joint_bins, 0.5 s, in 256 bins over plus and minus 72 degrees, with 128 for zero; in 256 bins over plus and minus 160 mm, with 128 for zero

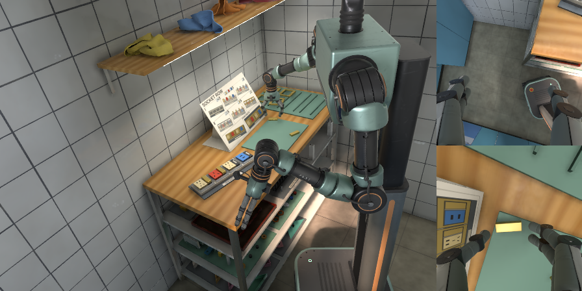R joints -9 56 56 66 -64 157, 300 -671 52, 0 0 -100, -99 13 0, 64, tips 0 -41 146, 12 40 147, -12 40 147. L joints -12 5 135 5 -105 72, 385 248 217, 29 0 -96, -35 -93 -11, 126, tips 0 75 145, 12 -74 147, -12 -74 147. Torso joints 885. Base. Camera 280 1014 1011, 18 -81 -56, -98 -12 -15

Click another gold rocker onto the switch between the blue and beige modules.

136 121 117 120 130 120 132 128 128 128 128 128 128 128 128 128 128 128 128 128 128 128 255 128 128 128 128 128 128 128 128 128 128 128 128 128
